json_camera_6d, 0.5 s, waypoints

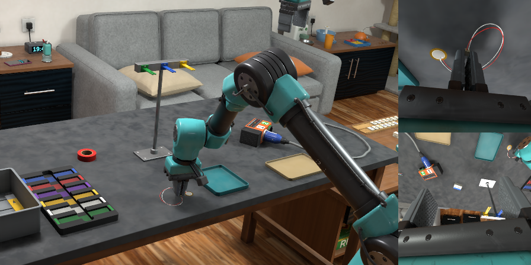R 269 -312 1654, -11 91 40, -54 28 -79, 94. L -59 167 1688, -16 87 47, -91 5 -41, 5. Camera 862, 11 -91 -40
{"right": {"position": [0.269, -0.312, 1.654], "rotation": [0.832, 0.304, -0.465, -0.544, 0.282, -0.790], "gripper": 0.094}, "left": {"position": [-0.059, 0.167, 1.688], "rotation": [0.375, 0.493, -0.785, -0.913, 0.050, -0.405], "gripper": 0.005}}

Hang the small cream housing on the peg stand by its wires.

{"right": {"position": [0.269, -0.312, 1.654], "rotation": [0.832, 0.304, -0.465, -0.544, 0.282, -0.790], "gripper": 0.094}, "left": {"position": [-0.051, -0.002, 1.708], "rotation": [0.297, 0.837, -0.460, -0.729, -0.112, -0.675], "gripper": 0.000}}
